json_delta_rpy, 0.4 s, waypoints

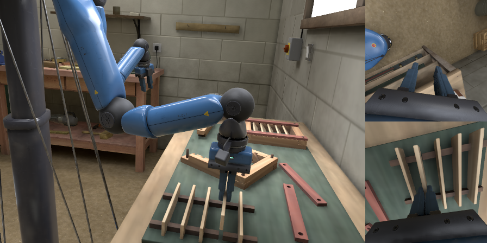R 462 -454 1018, -1 0 -100, -94 35 1, 7. L 314 502 1091, 16 20 -97, 76 60 25, 37. Base. Camera 240 -1047 1388, 17 94 -30, 99 -16 6

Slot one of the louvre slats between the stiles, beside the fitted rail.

{"right": {"position": {"x": 28.9, "y": 66.5, "z": 27.1}, "rotation": {"roll": -3.4, "pitch": -8.6, "yaw": -6.6}, "grip": 0.00}, "left": {"position": {"x": 0.1, "y": 0.4, "z": 0.1}}, "base": {"forward": 0.0, "left": 0.1, "turn_left": 0.0}}
